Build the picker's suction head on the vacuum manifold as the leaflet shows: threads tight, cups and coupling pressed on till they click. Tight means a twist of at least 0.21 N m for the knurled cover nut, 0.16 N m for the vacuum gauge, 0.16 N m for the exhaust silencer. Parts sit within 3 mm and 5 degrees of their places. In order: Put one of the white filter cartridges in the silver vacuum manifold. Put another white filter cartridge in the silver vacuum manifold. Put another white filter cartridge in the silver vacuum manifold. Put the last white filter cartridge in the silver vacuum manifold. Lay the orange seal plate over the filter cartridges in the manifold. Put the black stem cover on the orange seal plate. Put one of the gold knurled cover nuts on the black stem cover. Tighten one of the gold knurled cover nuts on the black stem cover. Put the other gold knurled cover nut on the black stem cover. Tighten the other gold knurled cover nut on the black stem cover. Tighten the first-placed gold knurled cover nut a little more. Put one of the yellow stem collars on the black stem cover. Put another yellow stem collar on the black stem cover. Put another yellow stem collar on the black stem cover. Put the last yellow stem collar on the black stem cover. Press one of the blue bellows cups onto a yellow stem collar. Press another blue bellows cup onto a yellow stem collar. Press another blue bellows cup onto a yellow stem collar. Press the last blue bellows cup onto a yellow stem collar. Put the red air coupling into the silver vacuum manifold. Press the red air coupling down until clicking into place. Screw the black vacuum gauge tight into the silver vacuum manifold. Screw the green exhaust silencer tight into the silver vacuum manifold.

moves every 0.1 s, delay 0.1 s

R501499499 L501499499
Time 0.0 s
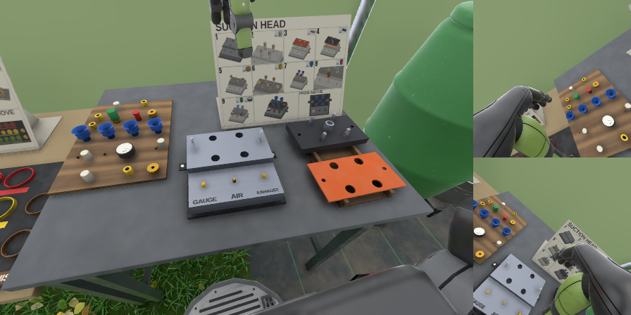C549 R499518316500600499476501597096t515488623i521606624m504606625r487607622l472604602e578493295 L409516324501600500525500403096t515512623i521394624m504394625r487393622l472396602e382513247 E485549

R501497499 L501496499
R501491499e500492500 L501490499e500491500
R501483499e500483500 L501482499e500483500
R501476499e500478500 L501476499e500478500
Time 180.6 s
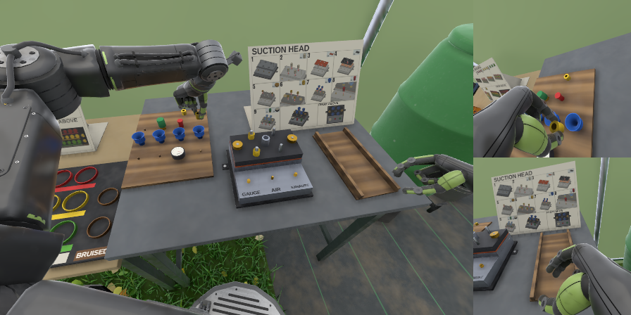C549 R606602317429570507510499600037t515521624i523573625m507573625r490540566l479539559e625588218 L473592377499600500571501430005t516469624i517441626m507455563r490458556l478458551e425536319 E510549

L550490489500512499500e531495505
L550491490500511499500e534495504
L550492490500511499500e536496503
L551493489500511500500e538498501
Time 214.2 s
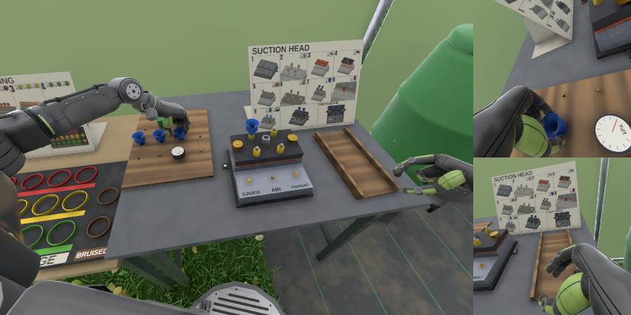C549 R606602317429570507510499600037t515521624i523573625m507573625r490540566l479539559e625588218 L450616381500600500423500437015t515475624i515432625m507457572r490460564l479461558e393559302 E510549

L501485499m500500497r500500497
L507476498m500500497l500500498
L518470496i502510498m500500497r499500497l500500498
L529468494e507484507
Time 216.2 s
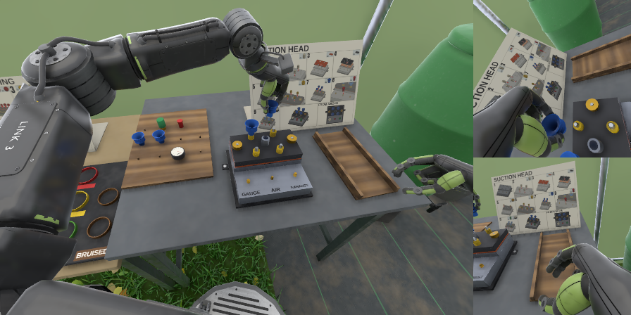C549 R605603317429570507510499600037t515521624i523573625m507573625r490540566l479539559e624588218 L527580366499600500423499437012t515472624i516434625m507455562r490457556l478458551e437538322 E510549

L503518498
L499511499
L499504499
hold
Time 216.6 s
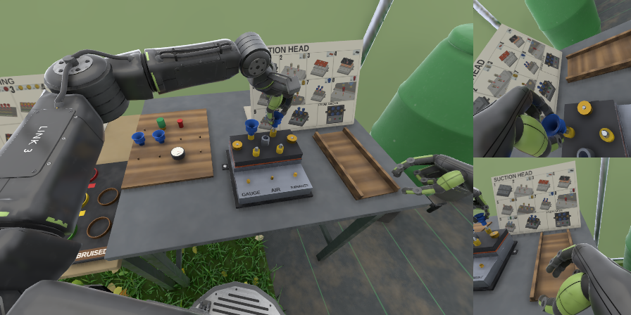C549 R605603317429570507510499600037t515521624i523573625m507573625r490540566l479539559e624588217 L530588365499600500423499437012t515472624i516435625m507455562r490457556l478458551e440542323 E510549

L499499499
hold
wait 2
L497499499
Lt502490497i501509498
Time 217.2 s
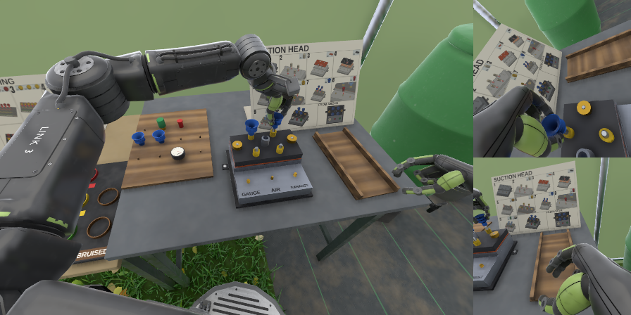C549 R605603317429570507510499600037t515521624i523573625m507573625r490540566l479539559e624588217 L531589365499600500423499437012t515472624i516435625m507455562r490457556l478458551e440542323 E510549

hold
hold
hold
L500500499
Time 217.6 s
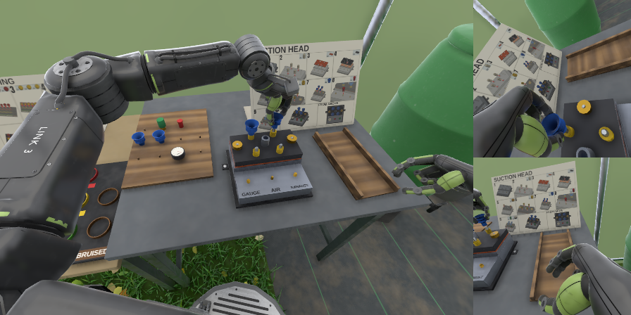C549 R605603317429570507510499600037t515521624i523573625m507573625r490540566l479539559e624588217 L530589365499600500423499437012t517471624i515434625m507455562r490457556l478458551e439542323 E510549

L500501499
L499503500
L499503500t499491498
L499504499
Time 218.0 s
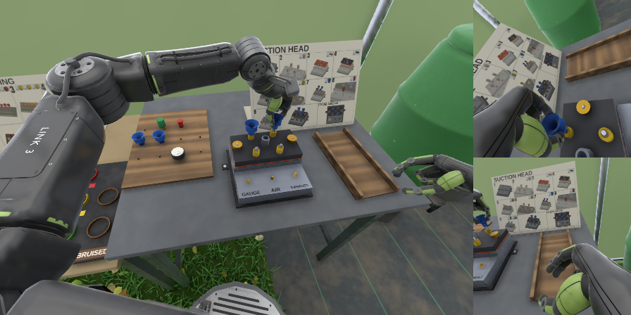C549 R605603317429570507510499600037t515521624i523573625m507573625r490540566l479539559e624588218 L530590365499600500423499437012t517471624i515434625m507455562r490457556l478458551e440543323 E510549

L499503499
L498504499
L498506499
L498508499
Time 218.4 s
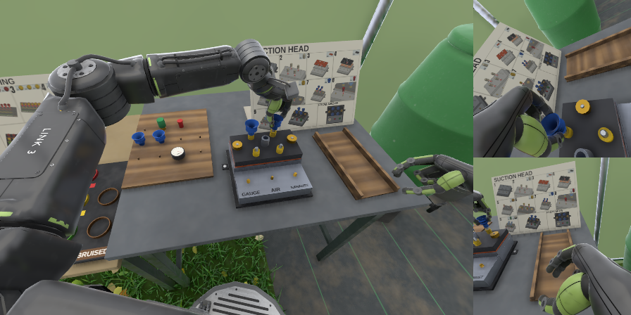C549 R605603317429570507510499600037t515521624i523573625m507573625r490540566l479539559e624588218 L531591366500600500423500437012t516471624i515434625m507455562r490457556l478458551e440543323 E510549

L498499500
L498497499
hold
hold
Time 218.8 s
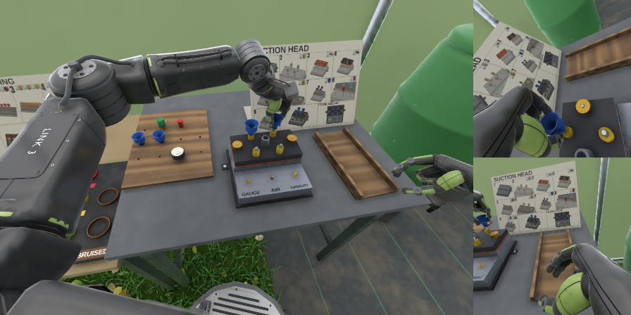C549 R605603317429570507510499600037t515521624i523573625m507573625r490540566l479539559e624588218 L530591366499600500423499437012t515471624i515434625m507455562r490457556l478458551e440543323 E510549

hold
hold
L498497499
L498495499
L498495499501500499500
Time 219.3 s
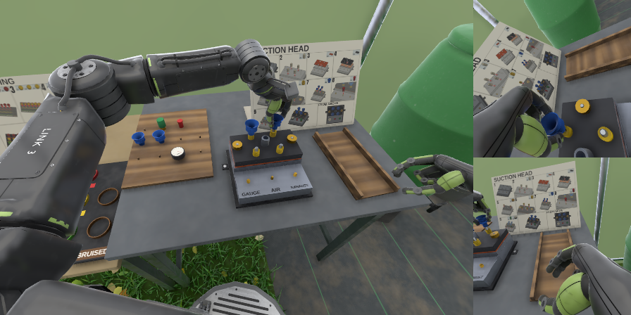C549 R605603317429570507510499600037t515521624i523573625m507573625r490540566l479539559e624588217 L530591365499600500423499437012t515471624i515434625m507455562r490457556l478458551e439543323 E510549

L498497498502500497500
L498500497502500497500
L498502498501500498500
L498504499
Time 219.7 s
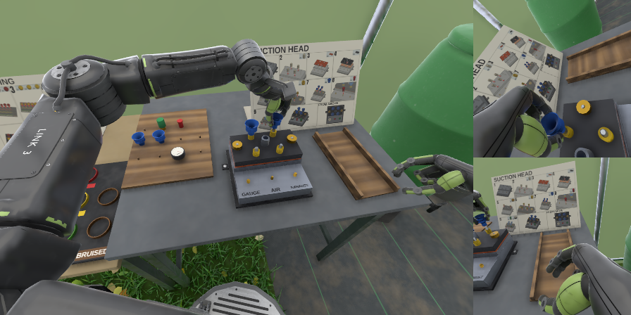C549 R605603317429570507510499600037t515521624i523573625m507573625r490540566l479539559e624588218 L530590365502600502423503437012t515471624i515434625m507455562r490457556l478458551e437544323 E510549

L499505499
L499505499
L499505499
L498504499
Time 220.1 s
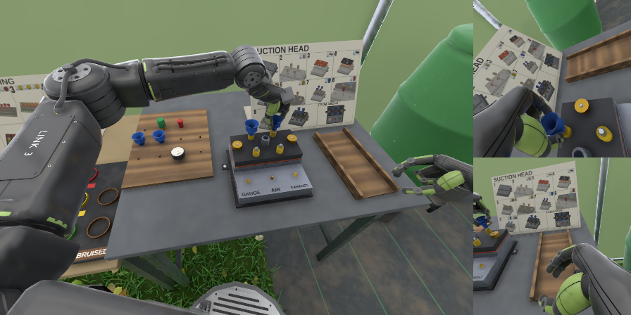C549 R605603317429570507510499600037t515521624i523573625m507573625r490540566l479539559e624588218 L530592365503600502423504437012t515471624i515434625m507455562r490457556l478458551e437545323 E510549

L498504499
hold
hold
hold
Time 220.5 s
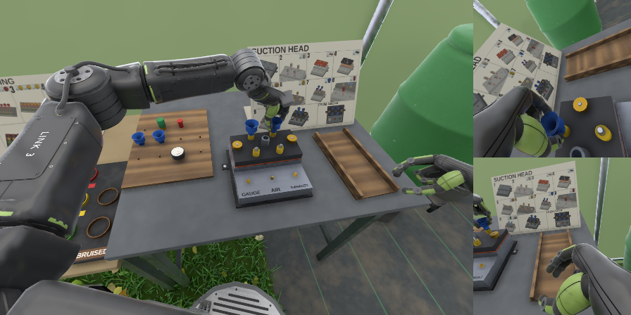C549 R605603317429570507510499600037t515521624i523573625m507573625r490540566l479539559e624588217 L530593365503600502423504437014t515473624i515433625m507455562r490457556l478458551e437546323 E510549

hold
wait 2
L499498499
hold
hold
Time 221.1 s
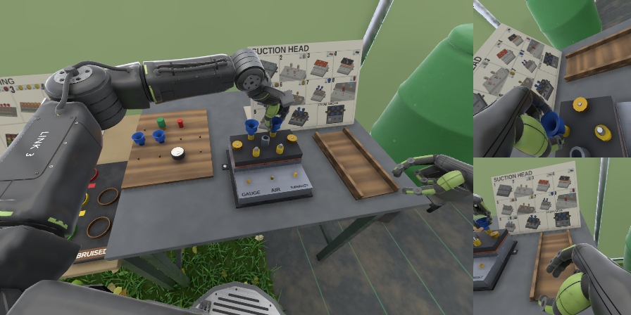C549 R605603317429570507510499600037t515521624i523573625m507573625r490540566l479539559e624588217 L530593365503600502423504437015t515474625i515432625m507455562r490457556l478458551e437546323 E510549

hold
L499499499t503479493i503522493m500501502r499500501l501500501
Lt505467486i506533486
L499500499t505462483i507537483m500500501
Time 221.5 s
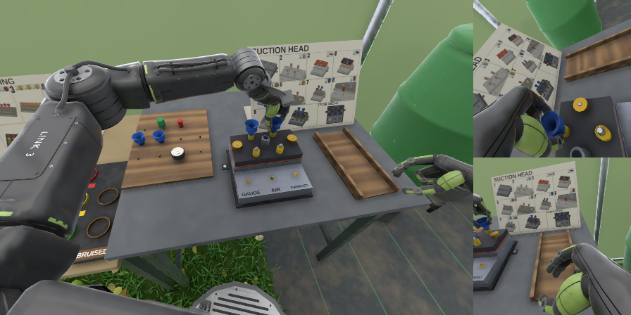C549 R605603317429570507510499600037t515521624i523573625m507573625r490540566l479539559e624588217 L530593365503600502423504437015t516473624i515432625m507455563r490457556l478458551e437545323 E510549

L499502499i507538482m500499499
L499503499r500500499l500500499
L499505498i507538482
L500506498
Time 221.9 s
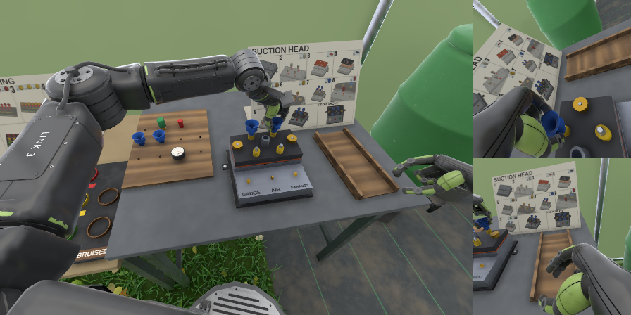C549 R605603317429570507510499600037t515521624i523573625m507573625r490540566l479539559e625588218 L530594365503600502423504437014t516472624i515432625m507455563r490457556l478458551e437546323 E510549

L500508498
L499510498
L499511498
L499513499
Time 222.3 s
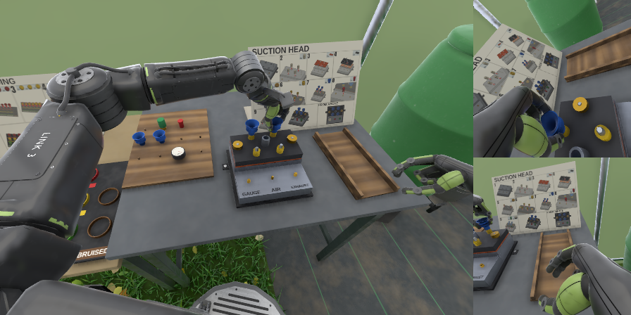C549 R606603317429570507510499600037t515521624i523573625m507573625r490540566l479539559e625588218 L530594365504600503423505437014t516472624i515432625m507455563r490458556l478458551e437546323 E510549

L499515499
L499516499
L499517499
L499518498
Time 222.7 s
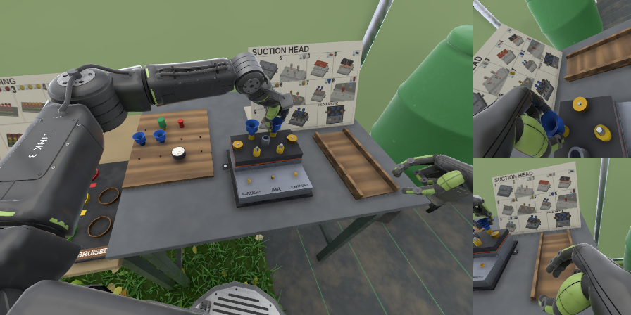C549 R606602317429570508510499600037t515521624i523573625m507573625r490540566l479539559e625588219 L531595366504600503423505437014t516473624i515433625m507455563r490458556l478458551e437547324 E510549

hold
L500500502500500500500
hold
L500502501
Lt503460483i506535484r500499500
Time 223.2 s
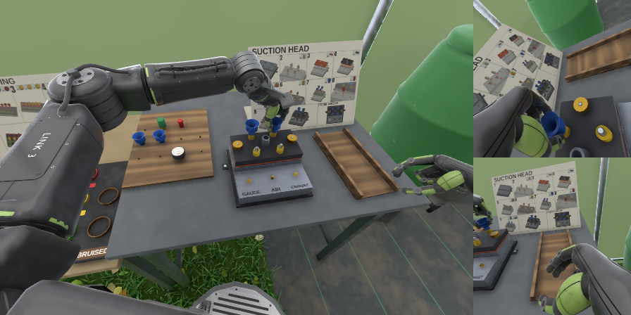C549 R606603317429570507510499600037t515521624i523573625m507573625r490540566l479539559e625588218 L531594366504600503423505436015t516475624i515434625m507455563r490458556l478458551e437547323 E510549

hold
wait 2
L500501499t502469489i504528489
Lt500489498i501510498
L500501500t500501500i501499500
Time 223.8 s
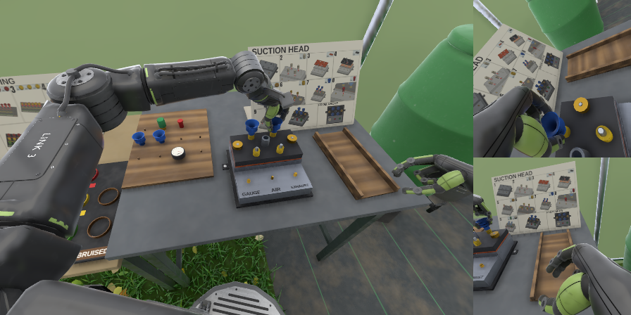C549 R606603317429570507510499600037t515521624i523573625m507573625r490540566l479539559e625588218 L530594366504600503423505436015t516475624i515434625m507455563r490457556l478458551e437547323 E510549

Lt500503500i501497500
Lt500504499i500495500
Lt500511499i500487500m500501505r500502503l500502504
Li499491500m500501506r500501503l500501503
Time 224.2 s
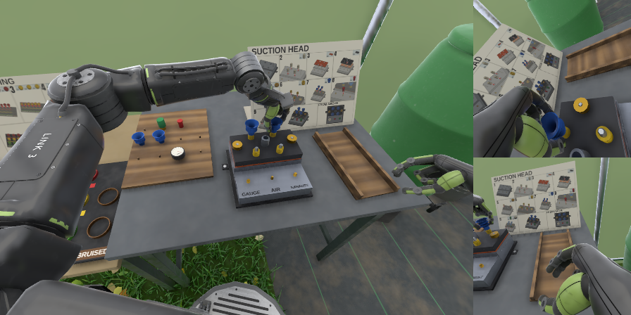C549 R605603317429570507510499600037t515521624i523573625m507573625r490540566l479539559e624588218 L530594366504600503423505436023t516480624i516429625m507455563r490457556l478458551e437547323 E510549

Lt499505500m500500506r500502506l501502506
L498496499t499499501m500500506r500500504l501501504
L498487499r500500504l500500503
L496478499t500499500i500499500m499501504r500500502l500500502
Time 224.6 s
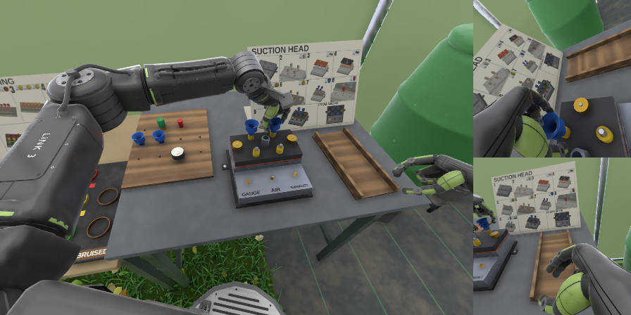C549 R605603317429570507510499600037t515521624i523573625m507573625r490540566l479539559e624588217 L530593366504600503423505436032t515486624i515422625m507456572r490459562l479461557e437547323 E510549

L484474501r500500502
L470476503
L457486504r500501501l501500501e468495493
L451496505499500500500r500501501e463499490
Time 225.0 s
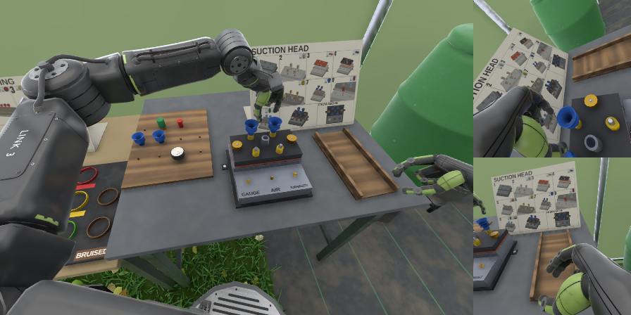C549 R605603317429570507510499600037t515521624i523573625m507573625r490540566l479539559e624588218 L521584367504600504423506437032t515486624i515421625m506457574r490459565l478461559e431543322 E510549

L448503506499500501500e463503488
L449507506r500500501
L450509506r500500501
L449510506499500501500
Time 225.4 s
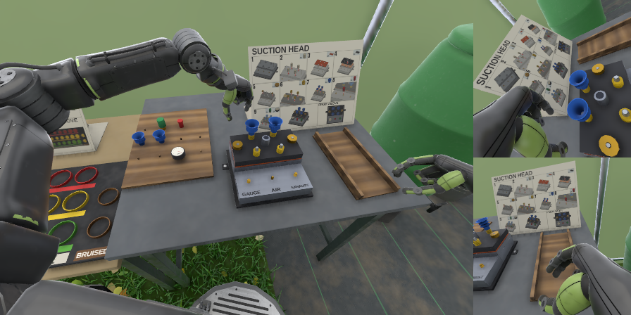C549 R605603317429570507510499600037t515521624i523573625m507573625r490540566l479539559e625588218 L499586370503600503423505436032t515486624i515421625m506457574r490460566l479461559e414544316 E510549

L450512505
L450513505
L450514506e475505482
L450513506499500501500
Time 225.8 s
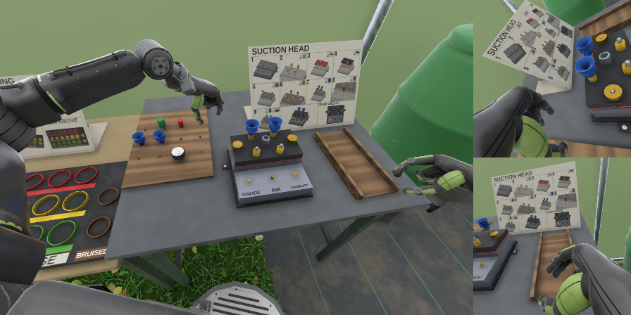C549 R606602317429570507510499600037t515521624i523573625m507573625r490540566l479539559e625588218 L478591372503600502423504436032t515486624i515421625m506457574r490460566l479461559e401549309 E510549

L450514506
L451515506
L451516506
L451515505
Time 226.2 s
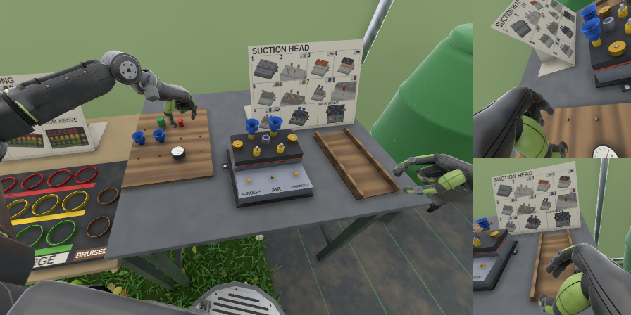C549 R606602317429570507510499600037t515521624i523573625m507573625r490540566l479539559e625588218 L456598376502600501423502436032t515486624i515421625m506457574r490460566l479461559e391552301 E510549

L454515505500500501500
L459514504e493502493
L468510503
L477507503
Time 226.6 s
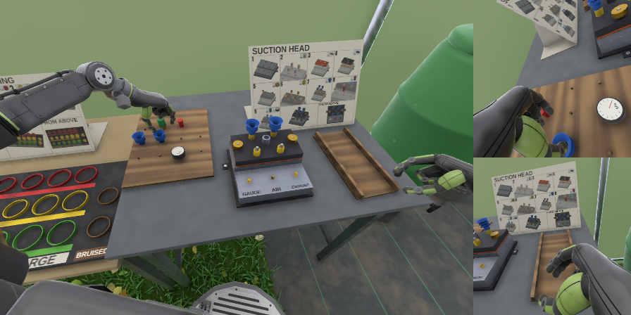C549 R606602317429570507510499600037t515521624i523573625m507573625r490540566l479539559e625588218 L437605378501600501423502436032t515486624i515421625m506457574r490460566l479461559e387555295 E510549

L488504501
L496500499
hold
hold
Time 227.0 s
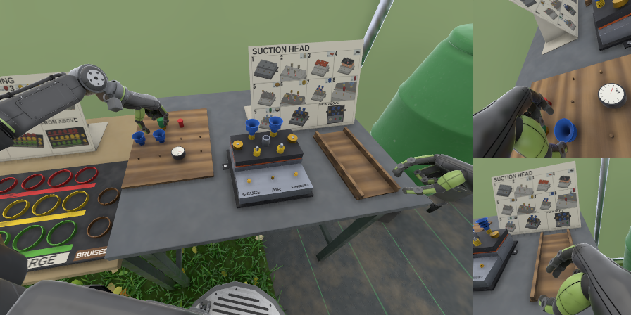C549 R606602317429570507510499600037t515521624i523573625m507573625r490540566l479539559e625588218 L432606379501600501423502436032t515486624i515421625m506457574r490460566l479461559e386555294 E510549

hold
hold
L501499500
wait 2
L500499499
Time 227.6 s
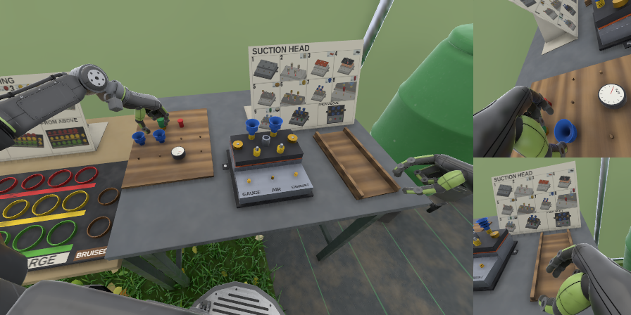C549 R606602317429570507510499600037t515521624i523573625m507573625r490540566l479539559e625588218 L433606379501600501423502436032t515486624i515421625m506457574r490460566l479461559e386555294 E510549

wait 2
L499508497499500500500
L499517496
L499518497499500501500
L500513499
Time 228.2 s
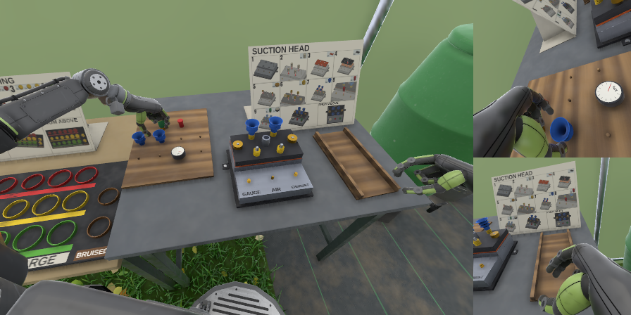C549 R606602317429570507510499600037t515521624i523573625m507573625r490540566l479539559e625588218 L433610378501600500423501436032t515486624i515421625m506457574r490460566l479461559e386557294 E510549

L500511499
L499508499
hold
L500500499
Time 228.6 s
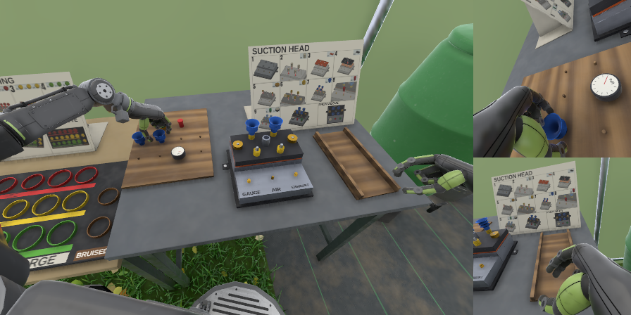C549 R606602317429570507510499600037t515521624i523573625m507573625r490540566l479539559e625588218 L432616378500600500423500436032t515486624i515421625m506457574r490460566l479461559e386558295 E510549

Lt500495500i500505500
hold
Lt500495500i500505500
Lt500496500i500504500
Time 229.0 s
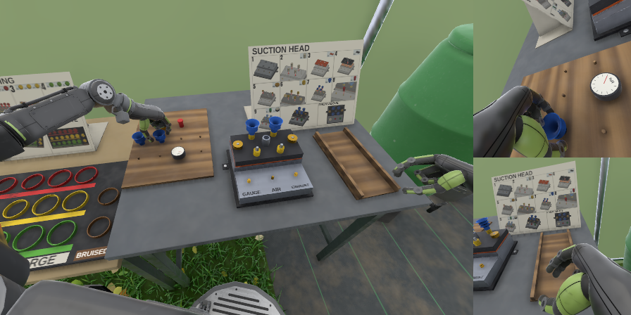C549 R606602317429570507510499600037t515521624i523573625m507573625r490540566l479539559e625588218 L433616378500600500423500436027t515482624i515424625m506457574r490460566l479461559e386558295 E510549

Lt500497500i500504500
Lt500497500i500504500
Lt500497500i500504500
Lt500497500i500504500
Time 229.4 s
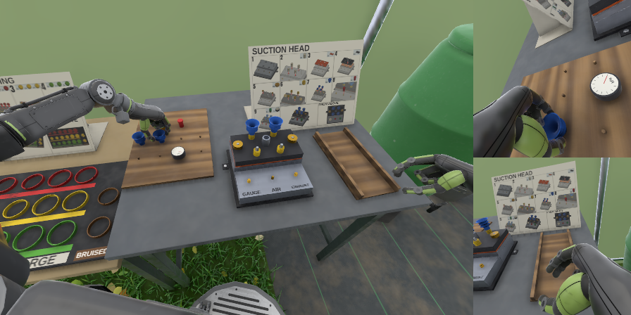C549 R606602317429570507510499600037t515521624i523573625m507573625r490540566l479539559e625588218 L433616378500600500423500436021t515479624i515428625m506457574r490460566l479461559e386558295 E510549

Lt500496500i500504500
Lt499500500i499500500
Lt500497499i500504499m500500499r500500499
Lt500493499i501508498m501500497r500500497l500500498
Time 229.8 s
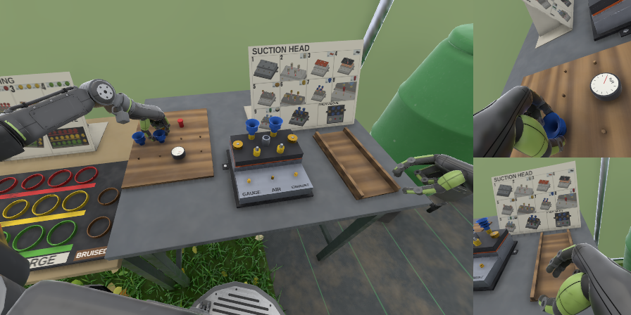C549 R606602317429570507510499600037t515521624i523573625m507573625r490540566l479539559e625588218 L433616378500600500423500436018t515476624i515430626m506457574r490460566l479461559e386558295 E510549

L500498499t501489498i502512497
L501490499i501510498m500500497r500500497l501500497
L503481498i501511498m500500497r500500497
L513475493t501490498m500500497r500500497l501500498
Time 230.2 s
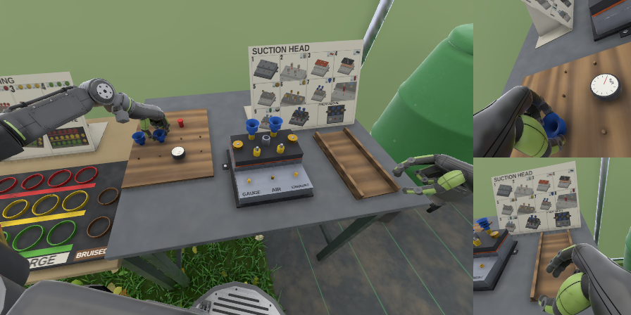C549 R606602317429570507510499600037t515521624i523573625m507573625r490540566l479539559e625588218 L433614378500600500423500436015t515475624i516432625m507457571r490460563l479461557e386558295 E510549

L525472489m500500497r500500497l500500498
L535473486t500489498m500500497r500500497l500500498
L541475483e504489506
L544477482t500490498m500500497r500499497l500499498e506488508
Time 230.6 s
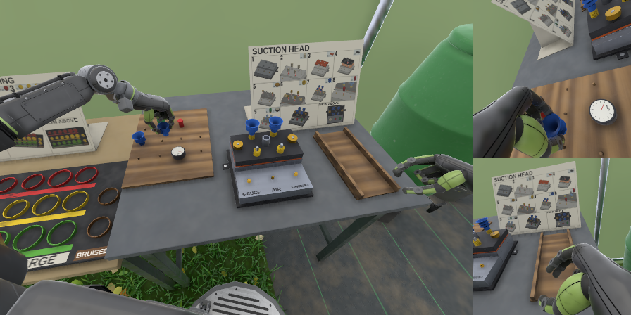C549 R606602317429570507510499600037t515521624i523573625m507573625r490540566l479539559e625588218 L443604374500600500423500436014t516474624i515434625m507457567r490460560l479461554e386555295 E510549

L543479482e508490509
L544481481e511492512
L545482481i501510497m500499498r499499499l500499499e513493514
L545483481499501499500t501490498i501512497e517490516
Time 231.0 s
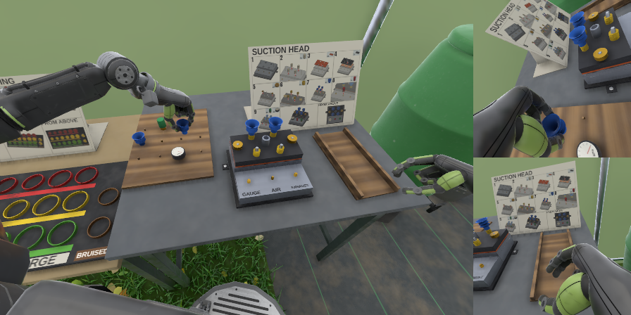C549 R606603317429570507510499600037t515521624i523573625m507573625r490540566l479539559e625588218 L462595366500600500423500436013t515473624i515434625m507457564r490459557l479460552e389550298 E510549

L545483481e519489517
L545485481500500500500m500499500r500498499l500499499
L545485481
L545489481
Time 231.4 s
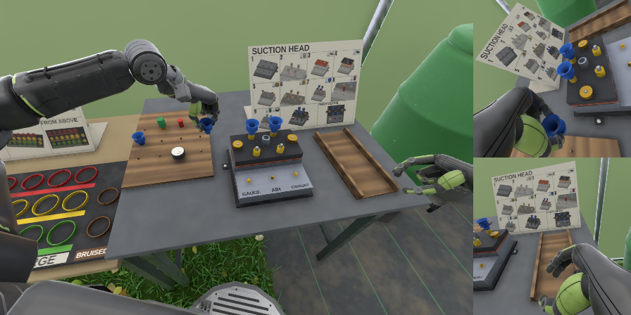C549 R606602317429570507510499600037t515521624i523573625m507573625r490540566l479539559e625588218 L482588358500600500423500437013t516473624i515435625m507455563r490458556l478459551e397546306 E510549

L546489481
L546491481
L544494481e532490516
L536500484e530493513
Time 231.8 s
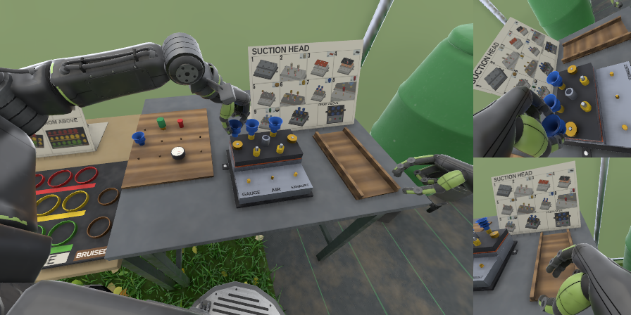C549 R606602317429570507510499600037t515521624i523573625m507573625r490540566l479539559e625588218 L503584350500600500423500437013t516473624i515435625m507455563r490457556l478458551e410543314 E510549

L528505487e524499510
L515511492e514504506
L504512497
L499508499
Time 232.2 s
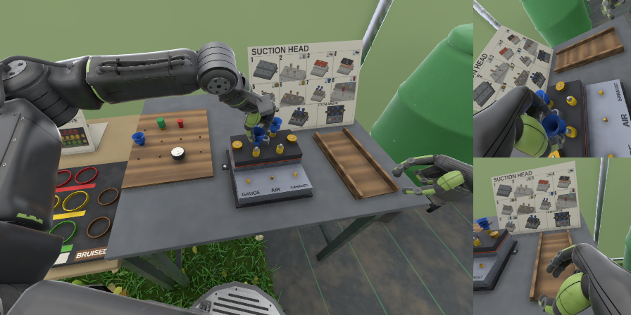C549 R605603317429570507510499600037t515521624i523573625m507573625r490540566l479539559e624588218 L515586345500600499423499437013t516473624i515435625m507455563r490457556l478458551e419542318 E510549

hold
L499499499
hold
hold
